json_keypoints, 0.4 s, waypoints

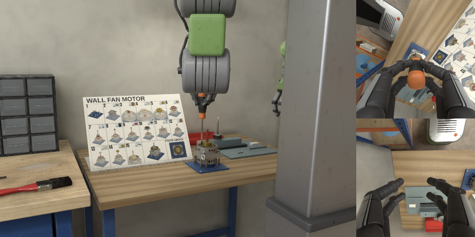R 457 -403 206, 0 0 -100, 0 100 0, 48, tips 19 -32 146, 18 32 147, -18 32 147, -18 -32 147. L 507 -36 263, 0 1 -100, 89 46 0, 7, tips 19 12 146, 18 -11 146, -18 -10 146, -18 12 146. Base. Camera -519 538 423, 89 -41 -19, -42 -91 1
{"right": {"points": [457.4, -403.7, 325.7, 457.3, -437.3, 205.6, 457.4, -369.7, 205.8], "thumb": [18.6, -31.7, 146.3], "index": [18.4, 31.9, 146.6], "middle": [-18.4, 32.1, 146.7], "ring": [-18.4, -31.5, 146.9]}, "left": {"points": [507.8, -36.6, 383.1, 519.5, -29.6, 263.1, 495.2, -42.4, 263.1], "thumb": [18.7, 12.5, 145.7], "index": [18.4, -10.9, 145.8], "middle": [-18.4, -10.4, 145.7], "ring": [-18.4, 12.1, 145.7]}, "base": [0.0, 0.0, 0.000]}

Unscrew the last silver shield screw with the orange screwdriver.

{"right": {"points": [457.6, -403.3, 325.8, 457.4, -436.8, 205.8, 457.5, -369.2, 205.9], "index": [18.4, 32.0, 147.3], "middle": [-18.4, 31.4, 146.6], "ring": [-18.4, -31.6, 146.8]}, "left": {"points": [534.3, -37.9, 383.1, 543.6, -40.8, 263.1, 524.9, -33.8, 263.1], "thumb": [17.7, 3.6, 141.7], "index": [21.4, 7.0, 137.8], "middle": [-16.4, 6.3, 138.4], "ring": [-16.4, -9.0, 135.7]}, "base": [0.4, 0.0, 0.000]}
